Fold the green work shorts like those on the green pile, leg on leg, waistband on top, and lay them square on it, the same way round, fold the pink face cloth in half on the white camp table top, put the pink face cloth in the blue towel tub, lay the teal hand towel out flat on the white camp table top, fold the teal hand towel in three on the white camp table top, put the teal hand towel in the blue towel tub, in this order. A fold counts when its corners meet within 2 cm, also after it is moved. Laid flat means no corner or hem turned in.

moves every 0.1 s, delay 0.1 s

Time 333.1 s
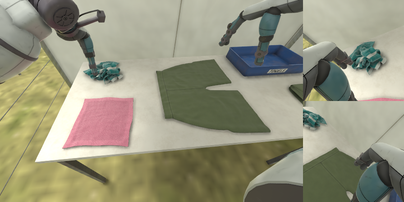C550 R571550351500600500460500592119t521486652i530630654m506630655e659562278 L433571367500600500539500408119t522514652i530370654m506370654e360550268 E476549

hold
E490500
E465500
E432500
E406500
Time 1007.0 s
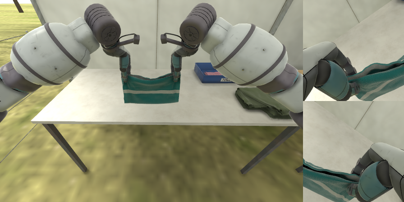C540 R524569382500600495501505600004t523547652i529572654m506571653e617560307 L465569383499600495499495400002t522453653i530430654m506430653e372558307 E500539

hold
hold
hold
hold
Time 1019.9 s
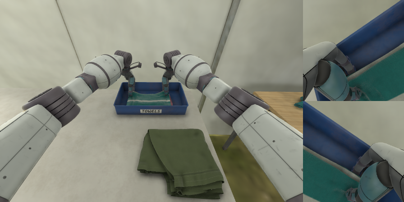C540 R520626430500591458501542591020t521537653i530578654m506578654e568568326 L460626431499590457499457410020t521462653i530422655m506422655e415567325 E500539

R500500501505500500500t500497500i500503500m500504500 L499500501505500499500t500503500i500496500m500496500
R499499501506500500500t500497500i500503500e514503497 L500499501506500499500i500498500m500498500
R500499502506500500500t500496500i500503500m500503500 L500499502506500500500t500503500i500496500m500497500e485502494
R501500502507500501500i500503500m500503500 L500500502507500500500i500498500
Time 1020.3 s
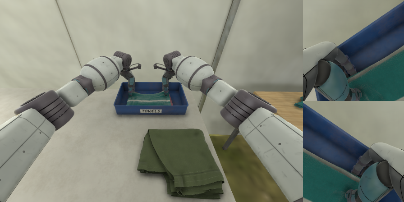C540 R520625431500594465501535594027t521534653i530582654m506582654e574569324 L460625431500594465499465406026t521465653i530419655m506419655e410569323 E500539

R500500502507500501500t500497500i500503500m500503500 L500500502507500500500t500504500i500496500m500496500
R501500502507500500500t500497500i500503500m500503500 L499501501507500500500t500502500i500499500m500498500
R499498502507500500500t500497500i500503500m500503500 L501499502507500500500t500504500i500497500m500496500
R501499502507500500500t500497500i500503500m500503500 L499499502507500500500t500502500m500498500
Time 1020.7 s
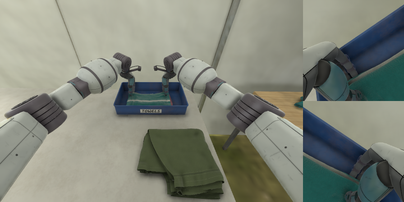C540 R520625432500597475501525597034t521531653i530585654m506585654e579572322 L460625433499597475499475403033t521468653i530415655m506415655e404571321 E500539

R500499501507500500500t500497500i500503500m500503500 L500498501507500499500t500504500i500496500m500496500
R500499500507500500500t500497500i500503500m500503500 L501498500507500499500t501502500i500498500m500499500
R500497500506500500500m500503500 L500497500506500500500t501503500i500497500m500497500
R500493500505500500500 L500493500505500500500
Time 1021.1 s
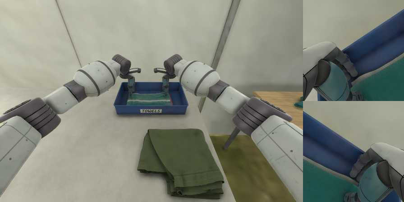C540 R521625433500599485501515599041t521528653i530589654m506589654e585574320 L460625434500599485499485401039t521471653i530412655m506412655e399573318 E500539

R500487500505500500500 L500487500505500500500t500502500
R500483500505500500500t501499500 L499483500505500500500t500502500
R500480499504500500500e509492499 L500480499504500500500
R500478499503500500500t500498500i500502500m500501500 L501479499503500500500t500502500i500498500m500499500
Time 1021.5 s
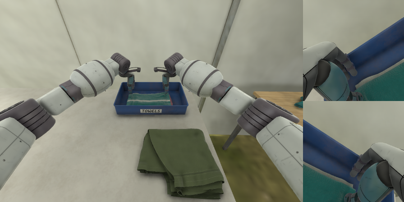C540 R520618433500600493501507600043t521527653i530590654m506590654e589573318 L460618434500600493499493400043t521474653i530410655m505410655e394572316 E500539

R500478498503500500500 L500478498503500500500
R500479497t500497500i500502500m500502500 L500478497t500502500i500497500m500497500e492490499
R500477495501500500500 L500477495501500500500t500502500m500498500e492489499
R500474493501500500500t500497500i500502500m500503500 L500475493501500500500t500503500i500498500m500497500e492490499
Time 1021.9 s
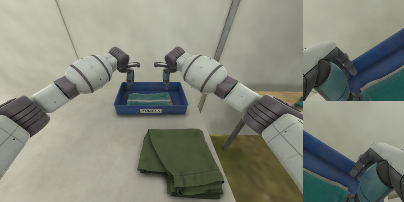C540 R521609432500600496501504600047t521525653i530592654m506592654e591571318 L460609433500600496499496400047t521475653i530408655m505408655e392570316 E500539

R500474491501500500500 L500474491501500500500e492491498
R500473490501500500500t500497500i500503500m500503500 L500473490501500500500t500503500i500498500m500498500e491490498
R500471489501500500500 L500471489501500500500
R499470487501500500500t500497500i500502500m500502500 L500470487501500500500t500502500i500498500m500498500
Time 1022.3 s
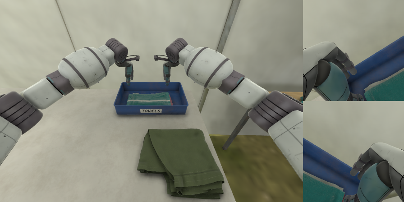C540 R521598429500600499501501600052t521522653i530594655m506595654e595567318 L460598429500600498499498400052t521478653i530406655m505406655e388565315 E500539

R499468486501500500500e509486499 L500468486501500500500t500502500
R500475489i500501500 L499475489
R501487495 L500488495
hold
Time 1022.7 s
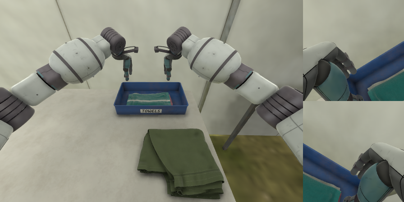C540 R520586424500600500501500600056t521520653i530596655m506596654e598562318 L460586424500600500499500400055t521480653i530405655m505404655e385561315 E500539

hold
L500500501
hold
hold
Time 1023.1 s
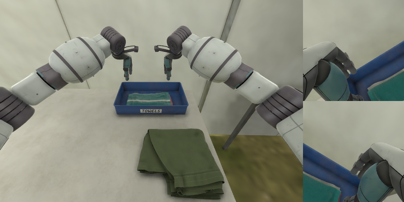C540 R520587424500600500501500600056t521520653i530596654m506596654e598562317 L460587424500600499499499400056t521480653i530405655m505404655e385561314 E500539

R500499499 L501499499
L501499499
R500500500
hold
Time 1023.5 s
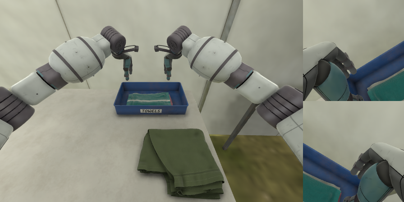C540 R520586423500600500501500600056t521520653i530596654m506596654e598562317 L460586424500600499499499400056t521480653i530405655m505404655e385561315 E500539

hold
R500495498i500501500m500501500 L500495499i500499500m500499500
R500490497t500499500i500502500m500502500 L500491498t500501500
R500486497 L500486497i500498500m500498500
R499485496t500498500 L500485496m500499500
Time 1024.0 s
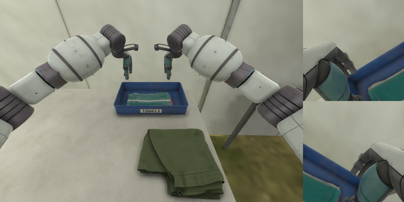C540 R520584423500600500501500600057t521520653i530597654m505597654e599561317 L460584424500600499499499400056t521480653i530404655m505403655e385560315 E500539

R499483496i500501500m500501500 L499483496t500502500i499498500m500498500
R500481496501499500500i500501500 L499482495501500500500m500499500e495489499
R500480496t500498500i500502500m500502500 L500481495t501503500i500498500m500498500e496488500
R500481495 L500481495t501501500i500499500m501499500
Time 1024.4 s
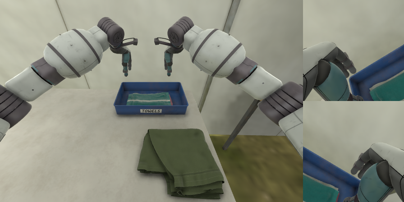C540 R520577421500600500501500600060t521518653i530598654m505598654e599558318 L460577422500600500499500400060t521482653i530402655m505402655e384557315 E500539

R500483495t500498500i500502500m500502500 L500483496t500502500i500498500m501498500
R500484496 L499483497t500501500
R500486497t501498500e501490501 L499486497t500502500i500498500
R500488497i500501500 L500489497
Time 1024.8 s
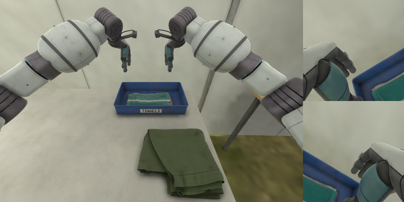C540 R520569419500600501500499600064t521516653i530600654m505600654e599555318 L460569420500600501499501400063t521484653i530400655m506400655e383553315 E500539

R500493498 L500494498
hold
hold
R500500501500500501500
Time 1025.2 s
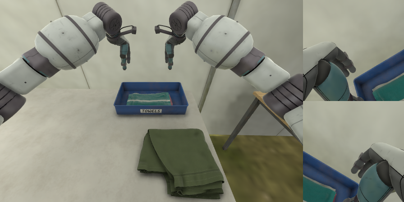C540 R520566419500600501500499600065t522515653i530601654m505600654e600553318 L460566419500600501499501400065t521485653i530399655m506400655e383552315 E500539

hold
L500500500500500499500
hold
R500501500
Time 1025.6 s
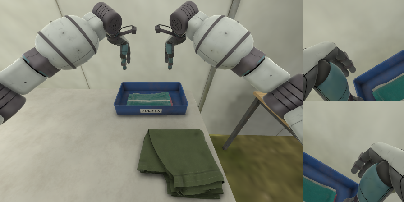C540 R520566419499600501500499600065t522515653i530601654m505600654e600553318 L460566419500600501499501400065t521485653i530399655m506400655e383552315 E500539

hold
L500500500
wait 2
R500507502t500501500i500499500 L500507501t500499500i500501500
R499515504499500500500t500502500i500498500m500498500 L500514503499500500500t500498500i500502500m500502500
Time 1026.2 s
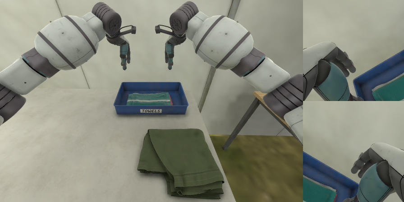C540 R520567419499600501500499600065t522515653i530601654m505600654e600554318 L460567419500600501499501400065t521485653i530399655m506400655e383553315 E500539

R499520506498500500500t500504500m500499500 L501519505t500496500m500502499
R499520507t500502500 L502520506498500500500t500493499i500504499m500503499
R499522507499500499500t500502500i500498500m500499500 L502522506t500499500i500501500m500501500
R498523506498500499500t500507500i500495500m500497500 L501522505499500500500t500496500i500504500m500502500
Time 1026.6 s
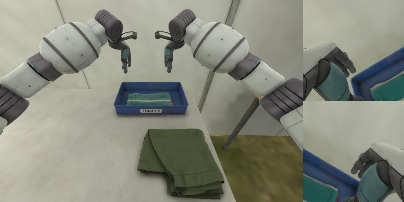C540 R520574421499600499501501600061t522518653i530599654m505599654e599556318 L460574421500600499499499400059t521481653i530402655m506402654e384555315 E500539

R498524506t500503500i500497500e495508501 L501524505498500501500t500501500i500501500m500501500
R498525507498501500500t500504500i500497500e496507500 L501525506t500498500
R499526507t500510499i500493499m500495499e496508500 L502525507499500500500t500491499i500506499m500503499
R499526507498500500500t499501500i500497500m500497500 L501526506498500500500t500498500i500503500m500503500
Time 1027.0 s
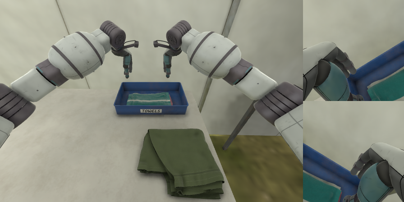C540 R519584423500600496501504600054t522522653i530595654m505597654e596560319 L461584423500600496499496400055t522479653i530404654m506403654e386559316 E500539

R498526506498500500500i500499500m500499500 L500527505498500500500t500498500i500503500m500504500e504507501
R498526507498500500500t500504500i500496500m500497500 L501526506498500500500t500499500m500500501
R499525507498500500500t500501500i500498500 L501525506498500500500t501491499i500506500m500502500
R500525506498500500500i500499500m500499500 L501525506498500500500t500499500i500502500
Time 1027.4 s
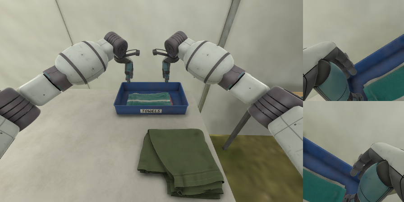C540 R518595426500600493501507600048t521524653i530592654m505594654e593564319 L461595426500600493499493400048t521475653i530408654m506406654e388563316 E500539

R500525505498500500500t500508499i500495499m500497499 L500525505498500500500t500498501i500504500m499505500
R500525505t500501500i500498500m500498500 L500524505498500500500
R499523506499500500500t500502501m500496501 L500522505m500504500
R500522505499500500500i500500501m500497501e495505501 L500522504499500500500t500496499i500502500m500501500
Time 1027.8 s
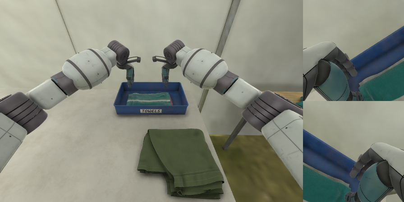C540 R518606428500599490501510599037t522531652i530586654m506590654e590568319 L461605428500599489499489401041t522472653i530412654m506410654e392567317 E500539

R500521504499500500500t500502500i500499500m501500500 L500522504499500500500t500489498i500507499m500503499
R500520504499500500500t501509498i500494499m500498499 L500521504499500500500t500499500i500501500m500503500
R500520504499500500500t500501500i500501500m500499500 L500519504499500500500t500499500m500501500e504504501
R500517504499500500500t500502500i500499500m500498500 L500518503t500498500i500501500m500502500
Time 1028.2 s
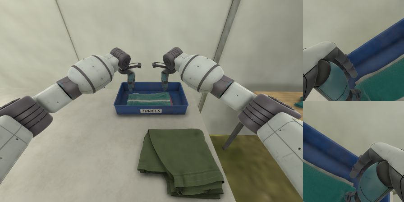C540 R518616431500599487501513599032t522534652i530584654m506588654e587572320 L461616430500599487499487401031t522466653i529416654m506414654e394571317 E500539

R500515502t499496501i500501501m500500501 L500515502499500500500t500502500i500498500m500499500
R500513501t500499500 L500513501t500499500i500501500m500501500
R501512500500500500500t500498500m500499500 L501511500t499504501i500499501
R500510500 L501510500
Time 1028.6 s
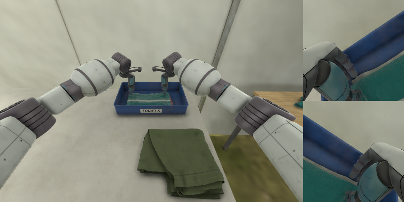C540 R518621431500599486501514599034t521532653i530585655m506587655e586574319 L461621431500599486499486401032t522467653i530415654m506414654e396572317 E500539

R500508500 L500508500
R500507500m500499500 L499507500t500501500
R500507500 L499506500
R500506500 L500505500
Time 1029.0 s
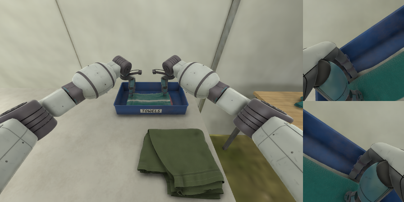C540 R518626431500599486501514599034t521531653i530585655m506586655e585576319 L461625431500599486499486401034t521469653i529415655m506414654e396575316 E500539

R500505500 L500505500
R500503500 L500504500
R500502500
hold
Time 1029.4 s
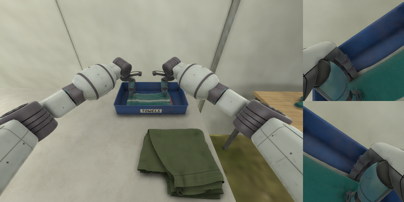C540 R518627431500599486501514599034t521531653i530585655m506585655e585576319 L461627430500599486499486401034t521469653i529415655m506414654e396575316 E500539

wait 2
Rt500500501
hold
L500502501
hold
Rt500499500
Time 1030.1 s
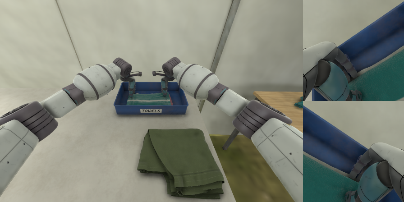C540 R518627431500599486501514599034t521531654i530585655m506585655e585576319 L461628431500599486499486401034t521469653i529415655m506414654e396575316 E500539

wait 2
R500501500499500500500 L500501500
L500502500499500500500
R499501500499500500500t500499499
R499501500499500500500t500500499m500499500 L500501500499500500500t500499500i500501500m500501501
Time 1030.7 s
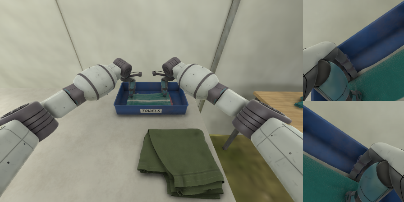C540 R519628431500599485501515599034t521531654i530585655m506585655e585576319 L461628431500599486499486401034t521469653i529415655m506414654e397576316 E500539

R499501500499500500500 L500501500499499500500
R500501500499500500500t500501500i500498500m500498500 L500501500498499500500t500498500i500502500m500501500
R500501500498500500500t500502500m500499500 L500501500498500500500t500497499i500503499
Rt501508499i500494499m500497499 Lt501493499i500505499m500503499
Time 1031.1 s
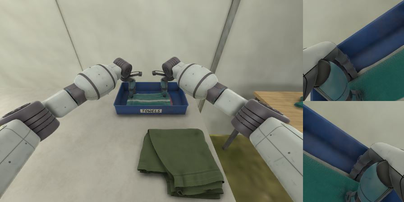C540 R518628431500599483501517599033t521531653i530584655m506584655e583576319 L461628431500599483500483401032t521468653i529416655m506415655e398575317 E500539

R500500500499500500500t501516497i500489497m500495498 L500500500499500500500t501488498i500508498m500504499
R501500499498500500500t502520495i500486496m500493498 L500500499498500500500t501485497i500509498m500505499
Rm500494498 L500500499498500500500t501484495i500511497m500506498
R500500500498500500500m500495499 L500501500498500500500t501488497
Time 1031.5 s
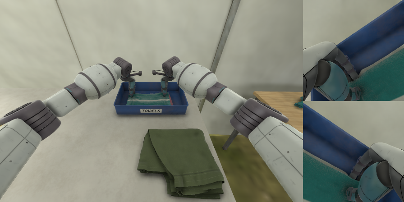C540 R518628431500598481501519598013t522544651i530574652m506580653e583576320 L461628430500598481499481402018t522459652i529423653m506419654e399575317 E500539

Rt500504499i500497500m500497500 Lt501492498i500506499m500504499
R500500500498500500500t500503500 L500500500498500500500
R500501499t500502500 Li500506499
R500500499499500500500t500501500m500498500 L500500499499500500500t500496499m500502500
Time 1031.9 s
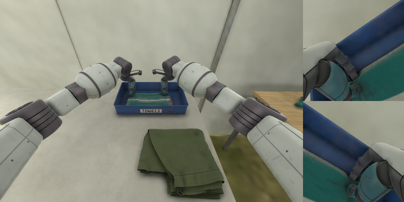C540 R518628431500598478501522598005t523548650i530572652m506575653e582575320 L461628430500598479499479402010t522454651i530425653m506423653e400574318 E500539

Rt499499501i500499501m500499501 L500501499499500500500t500498500i500504499m500501501
Rt499496502i500501501m500500501 Lt500500501i500502500
Rt499496502 Lt499501501i500501500m500500501
Lt499501500
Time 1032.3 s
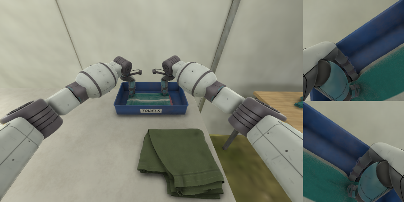C540 R518628430500597478501522597008t522545651i530572654m506575654e581575320 L461628430500597477499477403011t522456652i530425654m506424654e400574318 E500539

Rt500497501 Lt500501500i500501500
Ri500501501 Lt500501500
R500501500499500500500m500500501 Lt500501501
Rt500497501i500502501m500501501 L500500501499500500500t500502501i500499500
R500500501498500500500
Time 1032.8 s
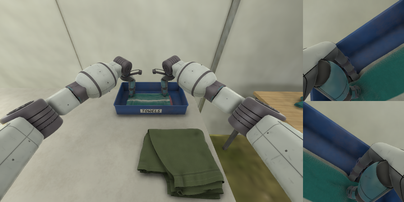C540 R518628430500597477501523597011t522543652i530574654m506575654e581575321 L461628430500597477499477403014t522459653i530425654m506423654e400574318 E500539

R500500501i500502500 L500500501498500500500t500497500i500502500m500501500
R500500501498500500500t499500500i500499500 L500501501t501492498i500505499m500503499
Rt500504499i500496499m500498499 L500500501498500500500t501487496i500509497m500504498
R500500501499500500500t500508498i500493498m500497499 Lt501483494i500512496m500506498
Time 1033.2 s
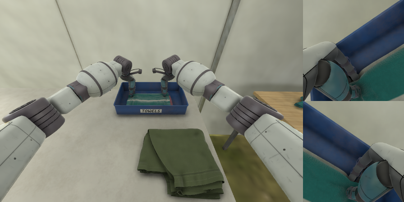C540 R518628431500597474501526597013t522541653i530574655m506576655e580574321 L461628430500597475499475403011t522457653i530426654m506425654e402574319 E500539

R500501501498500500500t501514496i499491497m500495498 L501500501498501500500t501484494
Rt502518494i499489496m500494498 Lt502482493i499513495m501506498
R500500501498500500500t502518494i499489496m500494498 L500501501499500501500t502482493i499514495
Rt502518493i500488496m500495498 L499501501498500501500
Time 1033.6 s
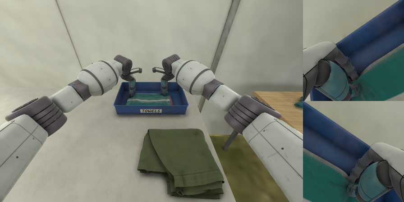C540 R518628431500596472501528596002t522548652i529569653m506570653e578573322 L461628430500596473499473404005t522453651i530428654m506428653e404573320 E500539

R499500501498500500500t502518493 L500500501498500500500
Rt502519493i500487496m500496499 L500501501t502482493m500505498
R500500501498500500500i499487495 L500501501499500500500i500514495
Re499495502 L500501501498500500500t502481493
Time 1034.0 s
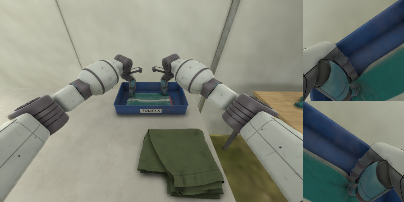C540 R518628431500595469501531595000t522549652i530569654m506568652e576572323 L461628431499595470499470405004t522453651i529428654m506429653e406572321 E500539

Rt502520493i499486495m501496499
hold
Rt502520492 L500500500
Rt502521492i500485494m500495498
Li499515495
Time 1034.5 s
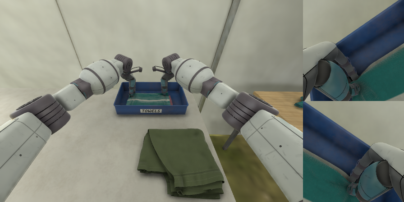C540 R518628431500595469501531595000t522549652i529569654m506567653e576571323 L461628431499595469499469405004t522453651i530428654m506429653e406572321 E500539

hold
Lm500505498
hold
Lt502480493
hold
R500500500 L500500500m500505498
R500498500 L500498500i500515494
R500495500 L500496500i500516494
R500493499 L499494499t502480492m501506498
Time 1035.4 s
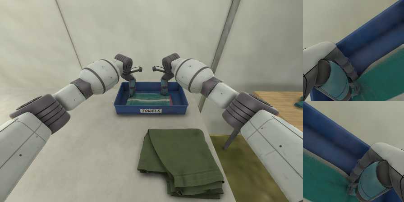C540 R518627431500595469501531595000t522549652i530569654m506567653e576571323 L461628431499595469499469405004t522453652i529428654m506429653e406572321 E500539

R499493498 L499492499e497493501
R500492498 L500491499
R500491498 L500490499
R500492498 L500492498499500500500
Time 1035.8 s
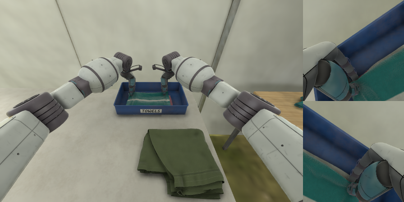C540 R518625430500595469501531595000t522549652i530569654m506567653e577570323 L461625430499595469499469405003t522453652i529428654m506430653e405570321 E500539

R499492497499500500500 L500491498
R500492497498500500500 L500492497498500500500
R500492497 L500492497
R500492497499500500500 L500492497
